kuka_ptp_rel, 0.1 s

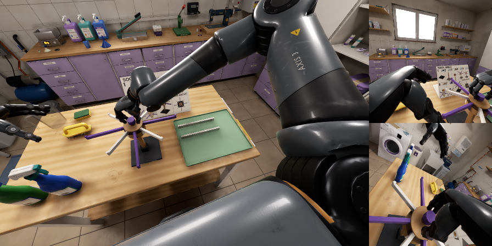R joints 108 46 -112 112 77 -22 39, 537 67 283, 0 0 -100, 50 86 0, 41, tips 16 18 123, 26 75 125, 6 75 124, -13 40 66. L joints -6 72 17 114 107 -52 18, 538 333 378, 7 -69 -72, -99 7 -16, 96, tips 17 13 122, 29 -106 123, 6 -107 125, -18 -107 121. Torso joints 848. Base. Head -20 52. Camera 121 -26 716, 58 -21 -78, -34 -94 0

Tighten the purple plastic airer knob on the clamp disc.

R: PTP_REL {A1 -4.70, A2 0.62, A3 6.46, A4 -2.63, A5 8.89, A6 -4.78, A7 -15.65}
R: GRIP(40.7)
L: PTP_REL {A1 0.15, A2 0.09, A3 -0.21, A4 0.05, A5 -0.11, A6 0.11, A7 0.16}
